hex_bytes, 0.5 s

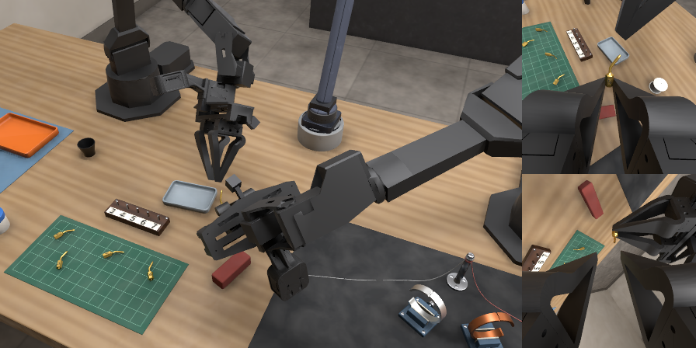R -74 481 503, -15 73 -67, 45 -55 -70, 27. L -52 522 458, -43 64 64, 81 -4 58, 8. Camera 651, 0 69 72, 100 0 0

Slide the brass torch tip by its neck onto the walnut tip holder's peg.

7FD81C8357EA7F87F89E384A7EB81880E8617CCFFF
